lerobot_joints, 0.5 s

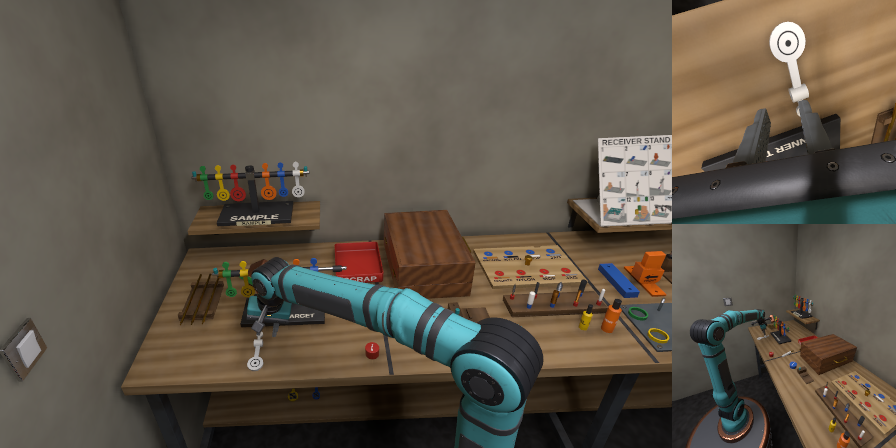R joints -20 -4 107 0 61 51, 636 208 81, 25 10 -96, 49 85 21, 33. Base. Camera -215 454 939, 74 -42 -52, -51 -86 -4
{"j1.pos": -19.9, "j2.pos": -3.9, "j3.pos": 106.8, "j4.pos": 0.2, "j5.pos": 61.3, "j6.pos": 51.0, "grip.pos": 30, "forward.pos": 0.0, "left.pos": 0.0, "turn_left.pos": 0.0}

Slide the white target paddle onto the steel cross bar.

{"j1.pos": -24.2, "j2.pos": 2.4, "j3.pos": 100.2, "j4.pos": -3.9, "j5.pos": 74.0, "j6.pos": 54.5, "grip.pos": 30, "forward.pos": 0.1, "left.pos": 0.1, "turn_left.pos": 0.0}
